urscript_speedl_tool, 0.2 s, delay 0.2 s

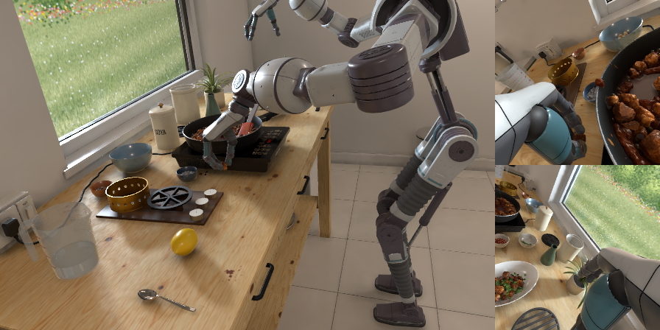R 55 247 1961, 0 100 0, -96 1 -29, 119, tips 21 -14 152, 30 130 154, 6 130 155. L -128 509 1116, 4 100 1, 94 -4 34, 10, tips 22 -42 152, 30 -72 154, 6 -73 154. Base. Camera 1461, -4 43 90, 100 10 0

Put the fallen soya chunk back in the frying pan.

speedl(in_tool([0.000, 0.000, 0.000, 0.00, 0.00, 0.00]), a=5) # right
rq_move(0) # right
set_thumb([0.000, 0.000, 0.000]) # right
set_index([0.000, 0.000, 0.000]) # right
set_middle([0.000, 0.000, 0.000]) # right
speedl(in_tool([0.007, 0.006, -0.175, 0.01, 0.00, 0.26]), a=5) # left
rq_move(255) # left
set_thumb([0.000, 0.000, 0.000]) # left
set_index([0.000, 0.000, 0.000]) # left
set_middle([0.000, 0.000, 0.000]) # left
set_base([0.000, 0.000, 0.00])
